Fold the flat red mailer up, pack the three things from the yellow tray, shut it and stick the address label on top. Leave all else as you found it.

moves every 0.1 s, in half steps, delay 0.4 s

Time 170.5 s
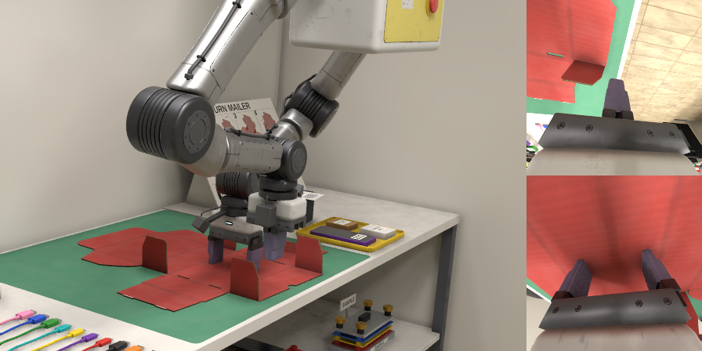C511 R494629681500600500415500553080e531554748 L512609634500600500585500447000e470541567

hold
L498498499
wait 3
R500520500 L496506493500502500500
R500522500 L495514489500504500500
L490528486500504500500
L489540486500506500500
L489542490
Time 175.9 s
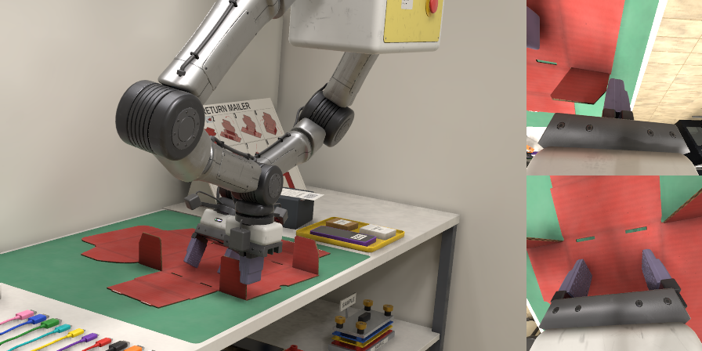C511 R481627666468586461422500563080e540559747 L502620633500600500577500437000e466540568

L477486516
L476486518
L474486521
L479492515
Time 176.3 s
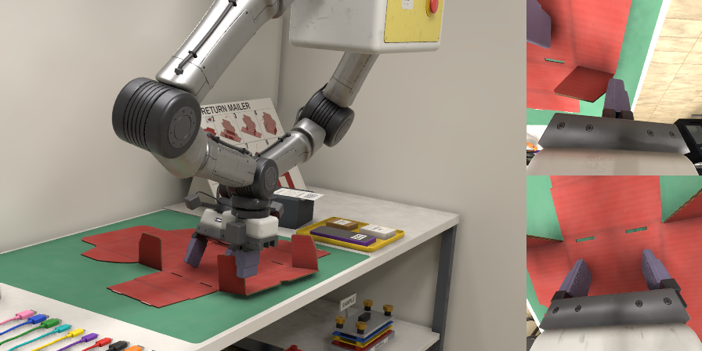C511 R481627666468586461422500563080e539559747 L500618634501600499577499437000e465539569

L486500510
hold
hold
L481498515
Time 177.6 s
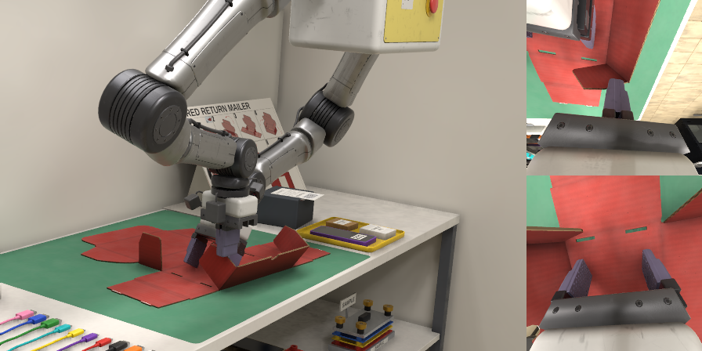C511 R481627666468586461422500563080e540559747 L490611643500600500577500437000e459537572

L484508510
L485490508
L469466518
L450452532
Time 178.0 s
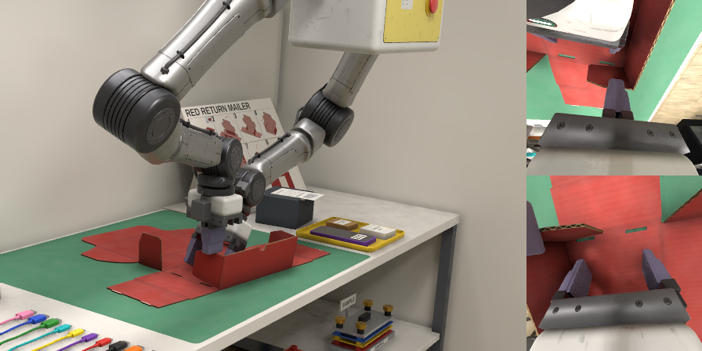C511 R481627666468586461422500563080e540559747 L483612649500600500577500437000e456538576

L432466551
L421488564
L414500570
L414502570
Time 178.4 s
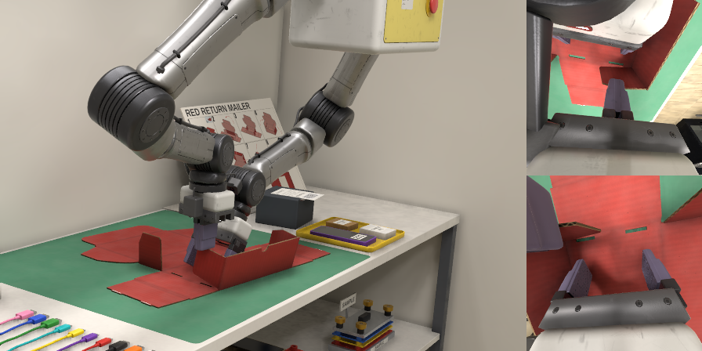C511 R481627666468586461422500563080e539559747 L479610652500600500578500437000e453537578

L413504568
L417510567
L432534553
L453560536
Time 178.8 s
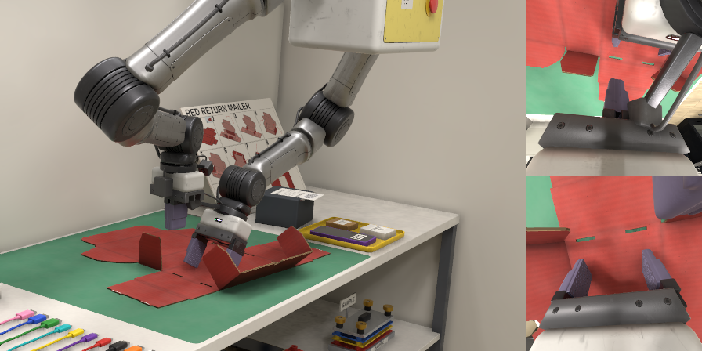C511 R481627666468586461422500563080e540559747 L462605664500600500577500437000e446536587

L479568515
L498556500
L511534487
L517512484
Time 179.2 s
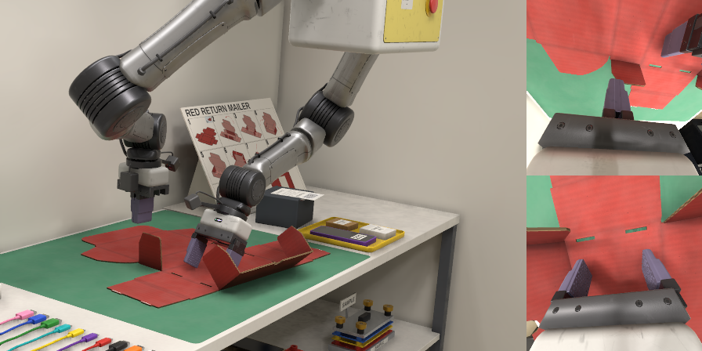C511 R481627666468586461422500563080e540559747 L445609678500600500577500437000e442537601

L515498486
L515494486
L519492483
L520492481
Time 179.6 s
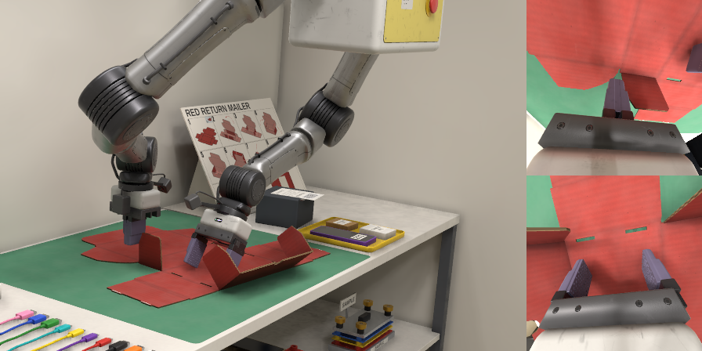C511 R481627666468586461422500563080e540559747 L443620680500600500577500437000e445541605

L522490480
L526490478
L527490475
L529492475e497492480
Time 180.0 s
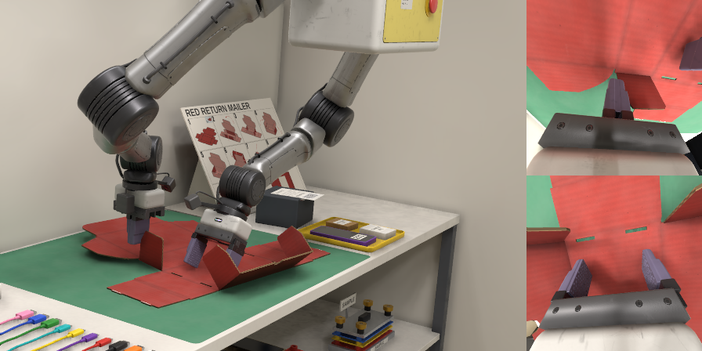C511 R481627666468586461422500563080e540559747 L445618678499600501578501437000e445540602

L532492472500500500500
L536492469503500503500
L539494466506500509500
L539498466511500514500
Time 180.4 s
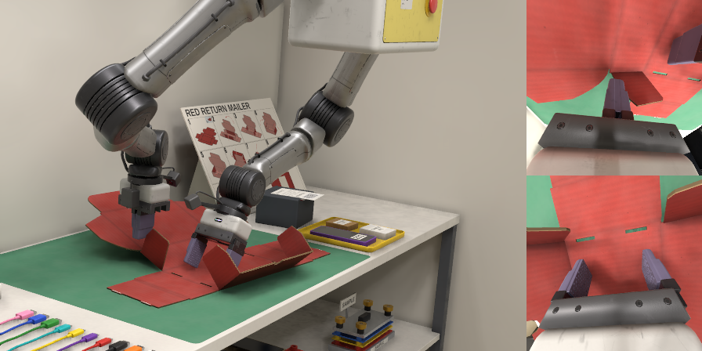C511 R481627666468586461422500563080e540559747 L447615676499600501578502437000e445539599

L539502464514500517500
L539506466515500519500
L537510467518500523500
L534514469518500523500
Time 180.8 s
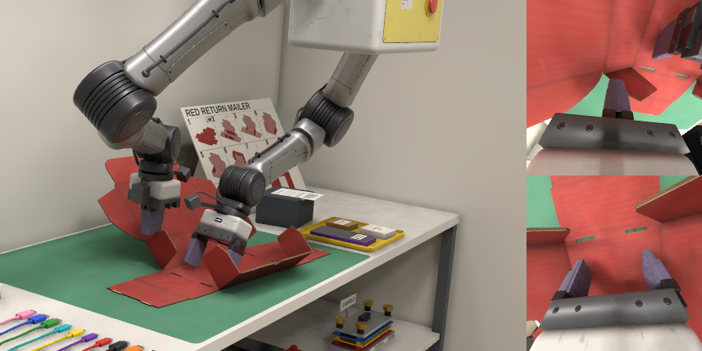C511 R481627666468586461422500563080e540559747 L453611672494600505577508437000e446538593

L532518472514500515500
L526520478509500510500
L517518486
L506514492
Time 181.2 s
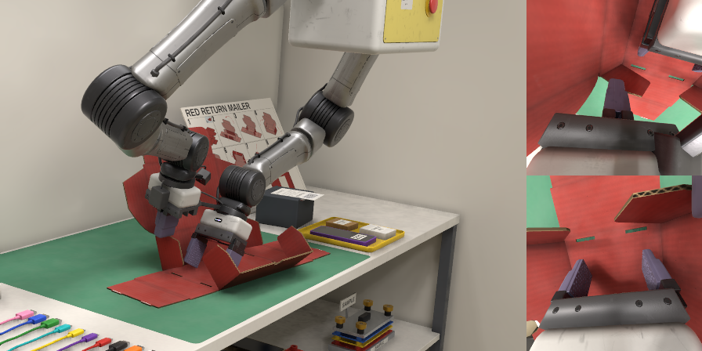C511 R481627666468586461422500563080e540559747 L459611666479596517575527439000e451538583

hold
hold
R502508500
R502492501502502500500e496496507
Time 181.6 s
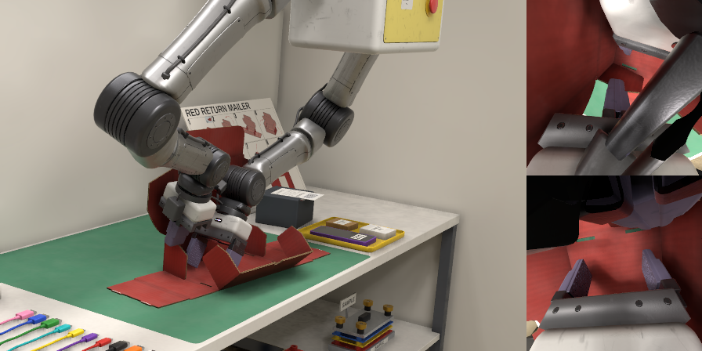C511 R481627666468586461422500563080e540559747 L464613662470592524572538442000e456540578

R511474512507502494500
R524456523514500489500
R538442540524500480500
R552430555534500471500
R565426565541500464500
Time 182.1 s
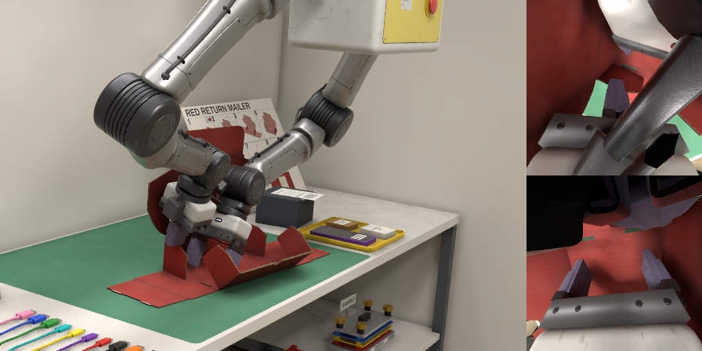C511 R481627666469587462423500563080e539559747 L464613662470592525572539442000e456540578

R579434565541500464500e481474531
R601454554531500474500e510486535
R618478540517500486500
R623504526506500492500
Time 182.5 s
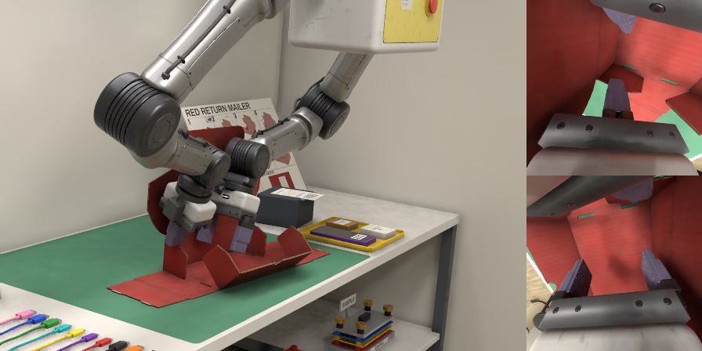C511 R488614675481595477423499564080e537555755 L464613662470592525572538442000e457540578

R609524519
R572542510
R532550505
R496530509
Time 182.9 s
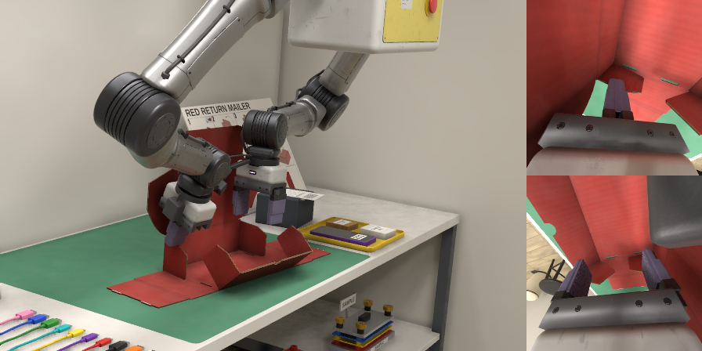C511 R507604686498600499423499564080e539552762 L464613662470592525572538442000e457540578

R480506519
R474494522
R474496522
R473500523e483486514
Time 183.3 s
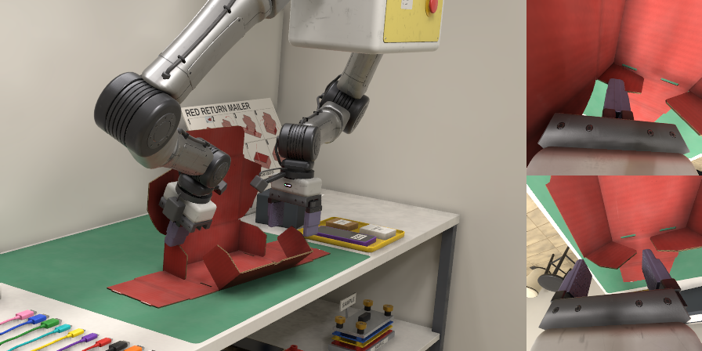C511 R523611690500600500423500564080e551554766 L464613662470592524572539442000e457540578

R473504523
R473510523
R476514522
R478518522502500501500
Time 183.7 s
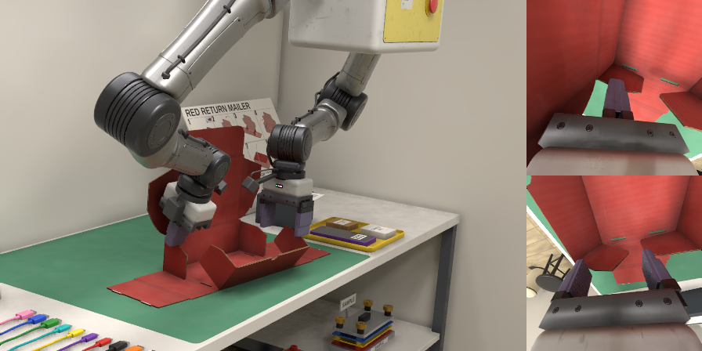C511 R518611694500600499423501563081e549552768 L464613662470592525572539442000e457540578

R483520516
R492518510
R499516504
hold
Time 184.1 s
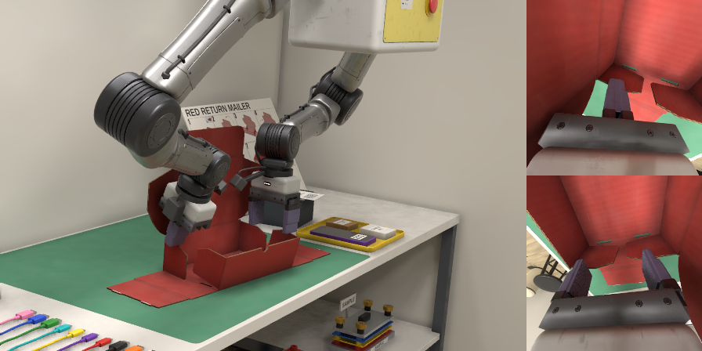C511 R512612698500600499423501563080e546549771 L464613662470592524572538442000e457540578

hold
R499516504502500501483 L514502489498496499500
L520492481499490496500
R502518501 L526474463500476490500
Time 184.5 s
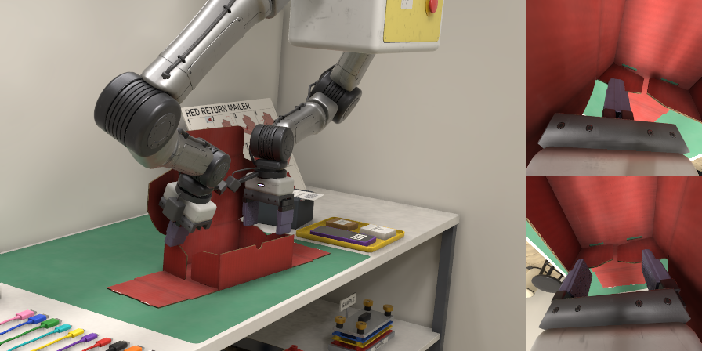C511 R509613700500600499423501563079e546549772 L464613662470592525572539442000e457540578

R506518499 L518458453500462490500
R507520496 L504464437499450486500
R505522497 L487480429500442484500
L470492425502438483500
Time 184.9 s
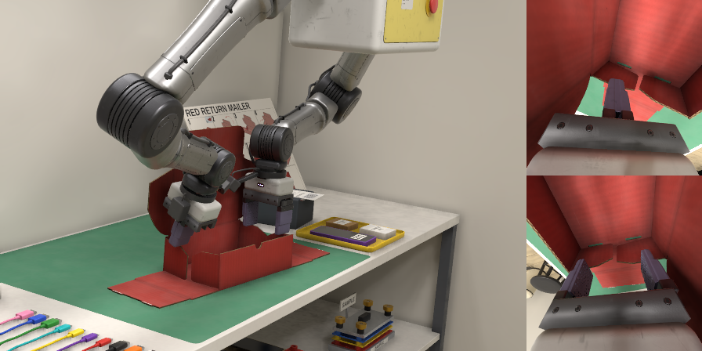C511 R509613701500600499423500563074e545549772 L467612660471593523576537446000e458540577

L464500426502438483500e496452456
L460508434500440484500
L459514440500440484500
L463520449502438483500
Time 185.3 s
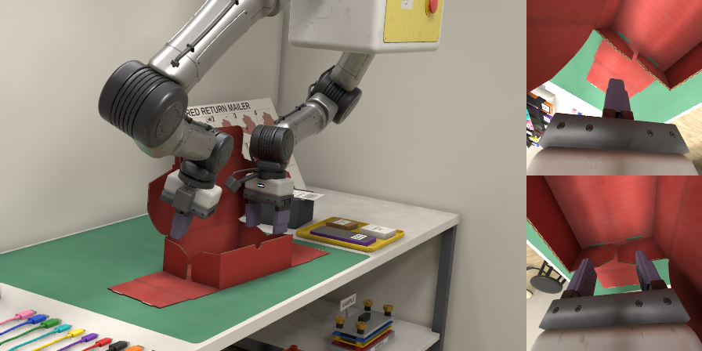C511 R509614701500600500423500563063e546549771 L466605647474596513594528479000e460534567

L463524455502438483500
L465530463500440484500
L464538469500440484500
L467552475501444485500
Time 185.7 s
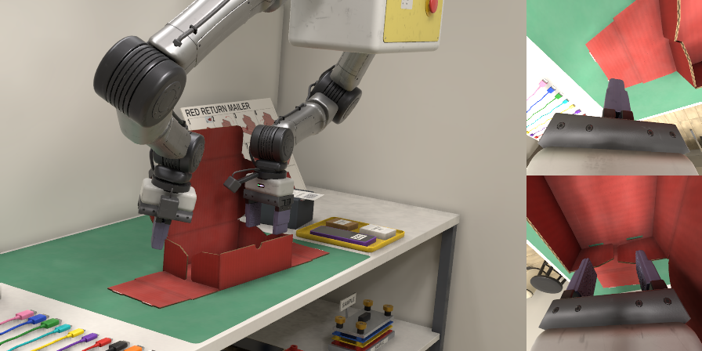C511 R509614701500600500423500563063e546549771 L458607633483598504596516524000e460525559

L472562478501452487500
L484560485500470492500
L496550493501488496500
L501528498
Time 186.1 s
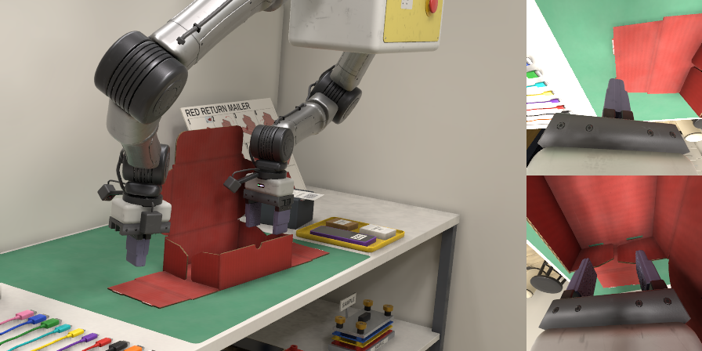C511 R509614701500600500423500563063e546549771 L450614626495600500577504564000e460524557

hold
L501500498
hold
hold
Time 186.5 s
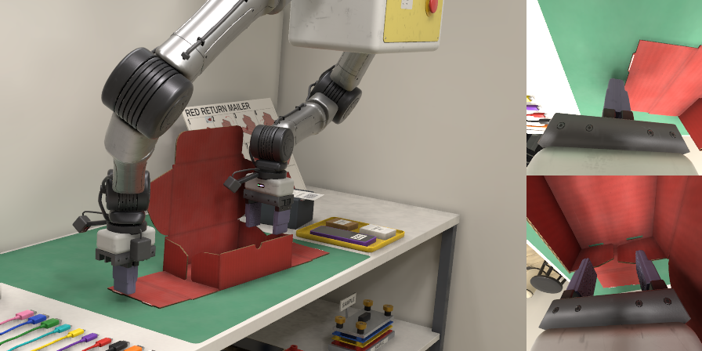C511 R509614701500600500423500563063e546549771 L447626624500600500563500577000e462529560

hold
L501504498498498500500
L501510498
L501516498500498500500
L501518498
L504514499
L507510504
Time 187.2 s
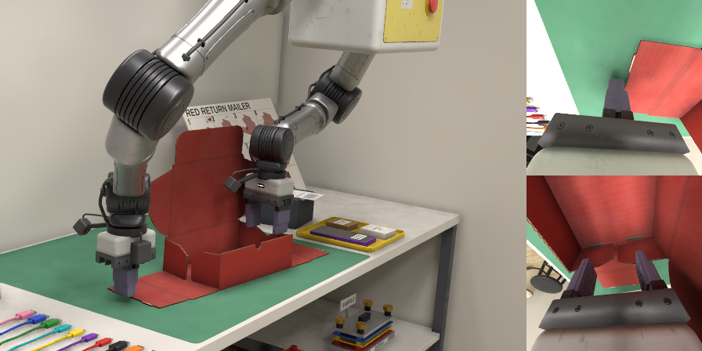C511 R509614701500600500423500563063e546549771 L447627624500600500563500578000e463530561

L510506508
L515506513
L519506518
L519504518
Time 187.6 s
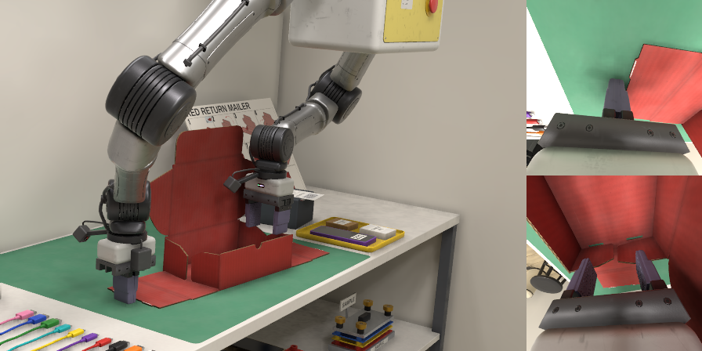C511 R509614701500600500423500563063e546549771 L447630624500600500562500578000e463532562

L512502509
L512496507503500497500
L510490508510500491500
L510484508517500486500
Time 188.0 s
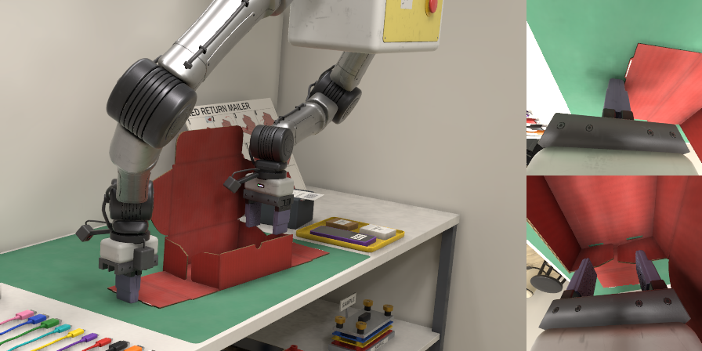C511 R509614701500600500423500563063e546549771 L448630626499600499562501578000e464534563

L512476509524500480500
L512466509531500474500
L516458515533500474500
L524456523533500474500
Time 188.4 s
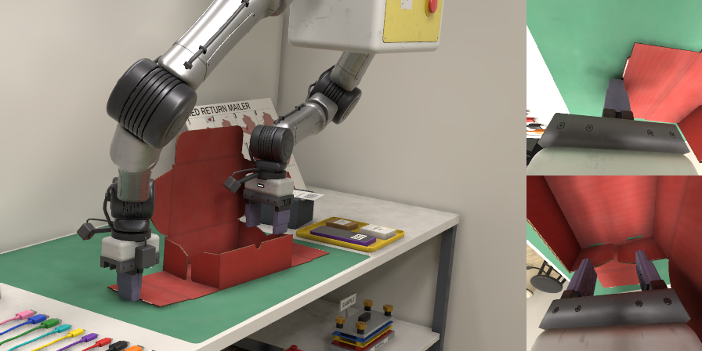C511 R509614701500600500423500563063e546549771 L449629626501600501562499578000e464533563

L539470542533500474500
L550494556533500474500
L544524547532500472500
L524540525529500475500
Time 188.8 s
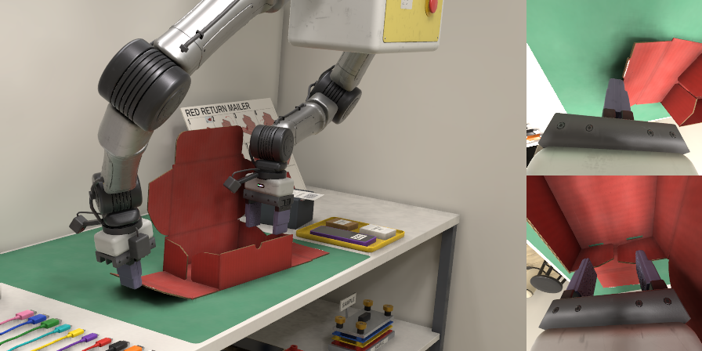C511 R509614701500600500422500563063e546549771 L450622628516597520560474576000e461525558

L520538516519500483500
R508522498 L515522513509500494500
hold
hold
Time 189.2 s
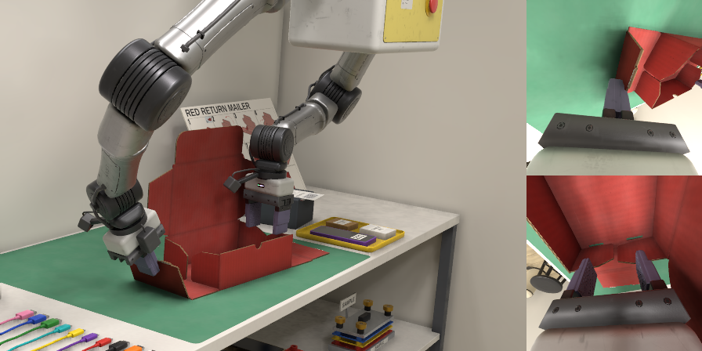C511 R509614701500600500422500563063e546549772 L456620636533585542553447567000e462527559

L510486506503500497540e493492497
L515470511507500494540
L524462521508502492540
L533460533508502492540
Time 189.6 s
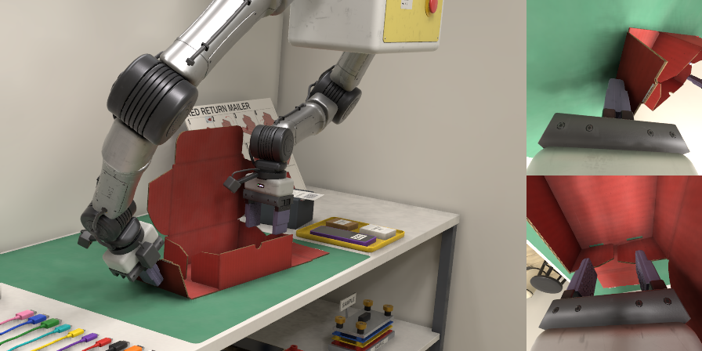C511 R509614700500600500422500563062e546549771 L458624638539578549549438561000e464532561

L541470544507500494540
L544482547507500494533
L547494552
L550500554
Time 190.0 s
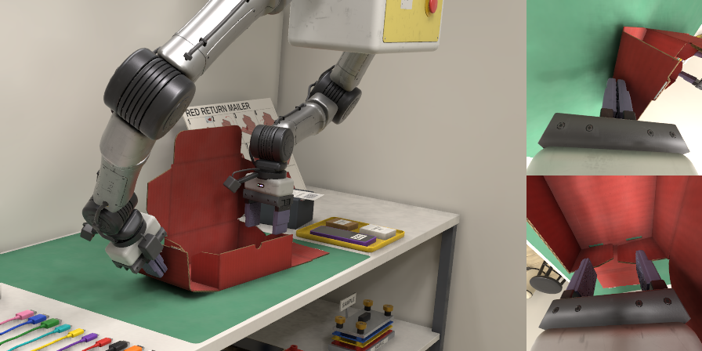C511 R509613700499600500422500563064e546549771 L460619640541575552547434559006e463529560

L547502552493500504500
L544502545486500510500
L532506529479502517500
L520510514472502521500
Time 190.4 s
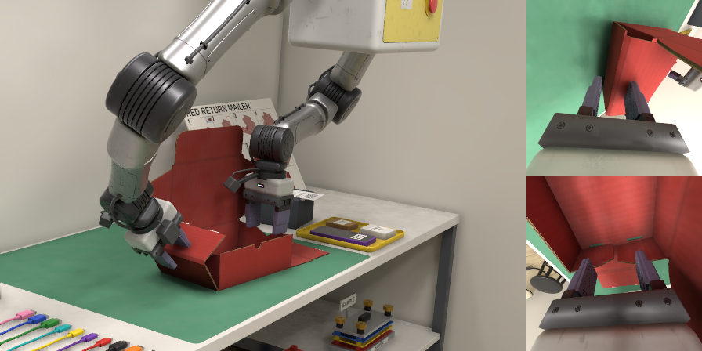C511 R509614700500600500422500563062e546549771 L468614650544571555544429555043e464532561

L512512505471500523500
L509512504471500523500
L509516504471500523500
L509518504471500523500
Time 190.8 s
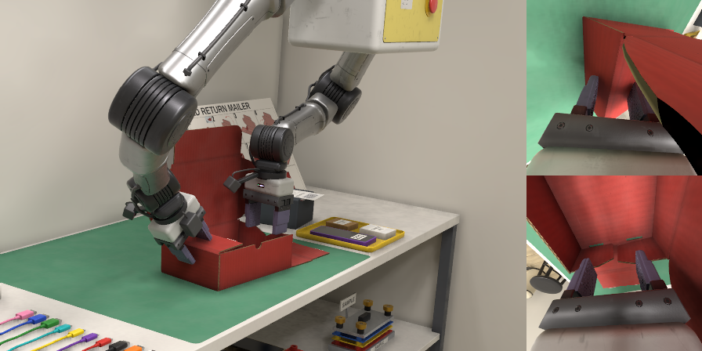C511 R509614700500600500422500563063e546549771 L476614660539578549549437561048e464537567

L507518504471500523500
L507518503471500523500
L507520503471500523500
L504520501471500523500
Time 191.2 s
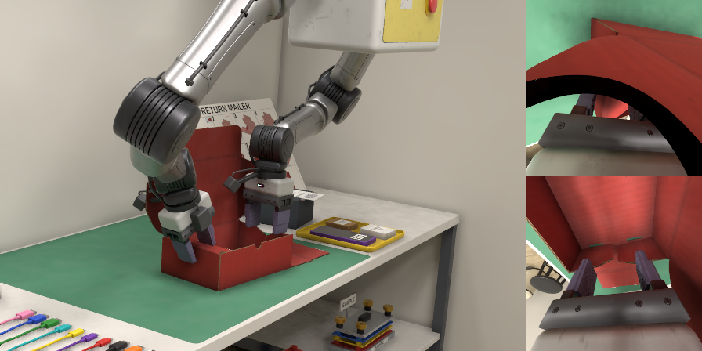C511 R509613700500600500422500563063e546549771 L476616660524592530558461572049e465541571

L501518496471500523500
L498514490474500521500
L498510490484500512500e497508521
L499508494493500506500
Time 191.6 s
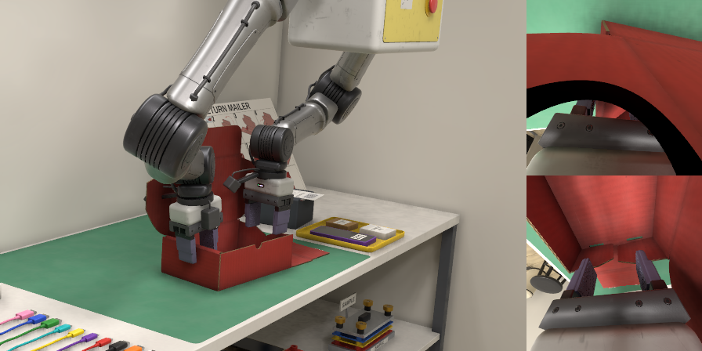C511 R509613700500600499422500563063e546549771 L477619661507599509562489578049e468548579

hold
hold
R508520500 L494510485498500500490
R508518500 L486516477497500503490
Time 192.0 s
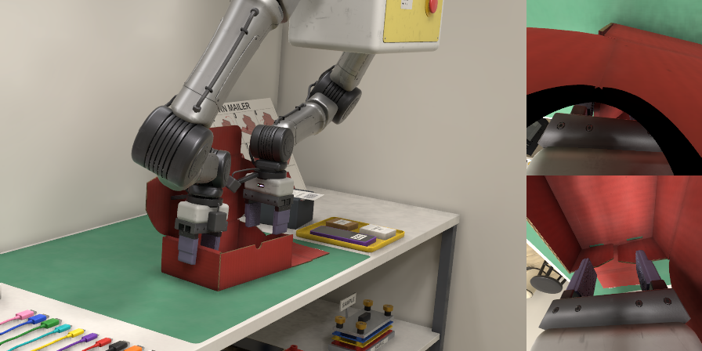C511 R509613700500600499422500563063e546549771 L476621660493599491562511578049e469552586

L486520477497500503464
L490518482
L495514489
L498512492
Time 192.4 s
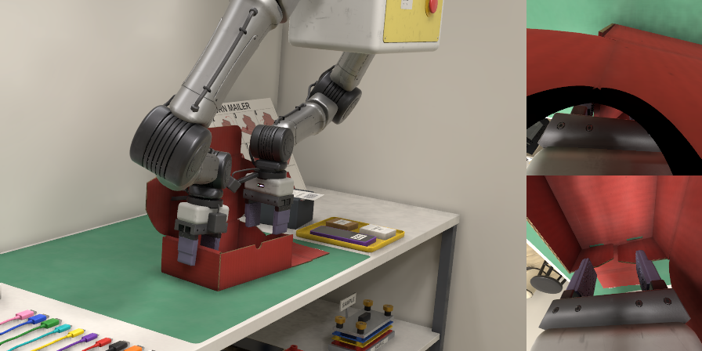C511 R509613700500600499422500563063e546549771 L476622659492599491562512578048e469552586

hold
L501510498
L501516496
L499522496
